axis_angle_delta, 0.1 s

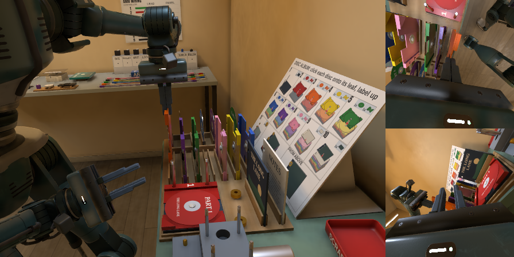R 337 2 116, 81 50 29, 45 -22 -87, 20. L 334 191 191, 1 0 -100, -93 -36 -1, 0. Base. Camera 603 -435 421, -28 88 -39, 96 29 -5

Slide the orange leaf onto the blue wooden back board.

right position: -1.0 -0.4 3.7; rotation: -0.42 -0.88 0.23 23.7
left position: -0.1 -0.2 5.8; rotation: -0.87 -0.10 -0.49 2.1
base: 0.0 0.0 0.0
